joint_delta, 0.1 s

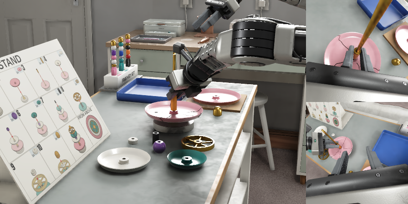R joints 111 78 -93 108 -78 56 -3, 505 -296 270, 64 42 -64, 55 -83 0, 46. L joints 97 13 -111 86 -119 28 48, 555 -102 98, 50 -58 -64, -76 -66 0, 17. Torso joints 342. Base. Camera 352 1195 484, 19 -94 -30, -98 -20 0

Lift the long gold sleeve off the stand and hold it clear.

R498502499502499497500500 L518499494504518499499491 T502 B500500500
